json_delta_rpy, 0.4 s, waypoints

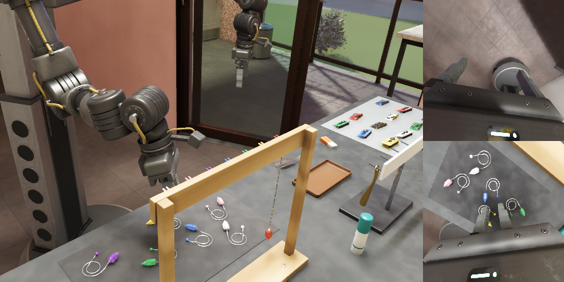R 524 -413 94, 30 -2 -95, 23 -97 9, 21. L 508 378 80, 0 0 -100, 0 -100 0, 110. Base. Camera 746 -1027 609, -21 84 -49, 96 26 4

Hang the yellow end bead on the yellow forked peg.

{"right": {"position": {"x": -28.6, "y": -4.9, "z": -57.0}, "rotation": {"roll": 3.6, "pitch": 6.1, "yaw": 12.1}}, "left": {"position": {"x": 0.1, "y": -0.1, "z": 0.0}}}
